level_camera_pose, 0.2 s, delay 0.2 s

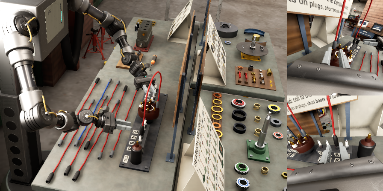R 4 1092 1399, 97 24 9, 11 -4 -99, 26. L 118 1065 1662, 40 20 -90, -92 3 -40, 23. Base. Camera 1219, 4 55 84, 100 -7 0
R501773600597524509511496401026 L529766666540520410408503460023 B500500500

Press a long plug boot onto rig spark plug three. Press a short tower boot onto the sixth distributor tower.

R489771598582554518535477409026 L520766683530553420405510471028
